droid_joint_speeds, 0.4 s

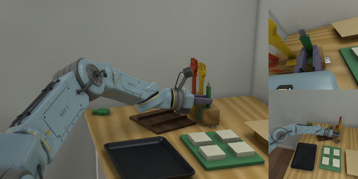R joints -12 75 -32 51 -88 50 -70, 861 -152 76, 56 -82 -13, -82 -57 0, 18. Torso joints 454. Camera -421 -431 528, 88 36 -31, 37 -93 -1

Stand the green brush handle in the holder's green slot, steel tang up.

[0.00, 0.00, 0.00, 0.00, 0.00, 0.00, 0.00, 0.54, 0.000]
